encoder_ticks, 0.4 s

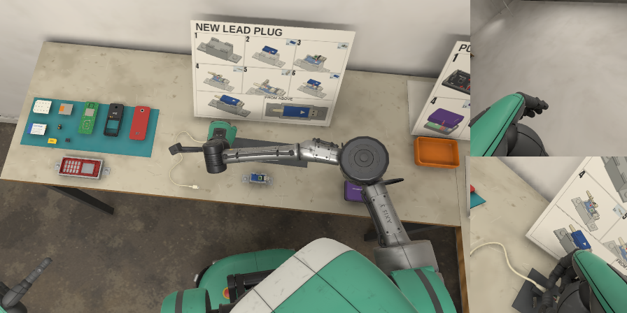R joints 102 -1 -109 80 59 -78 103, 531 103 25, 0 -1 -100, 97 -24 1, 0, tips 18 35 106, 19 55 108, 7 44 66, -10 41 59, -21 40 53. L joints -39 12 74 121 143 -38 -6, 263 548 248, 88 -48 6, -43 -83 -35, 96, tips 15 12 123, 21 -106 124, 4 -106 125, -13 -107 122, -28 -104 102. Torso joints 237. Camera 166 113 1012, 30 -5 -95, -14 -99 1
3203,2036,813,2961,2722,1155,3224,0,18,35,106,19,55,108,7,44,66,-10,41,59,-21,40,53,1602,2183,2892,3428,3681,1614,1981,96,15,12,123,21,-106,124,4,-106,125,-13,-107,122,-28,-104,102,237

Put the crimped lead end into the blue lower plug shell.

3234,2045,821,2985,2747,1141,3224,0,18,39,104,20,52,106,7,45,65,-10,41,58,-21,41,53,1602,2183,2893,3428,3681,1614,1981,96,15,12,123,21,-106,124,4,-106,125,-13,-107,122,-28,-104,102,237
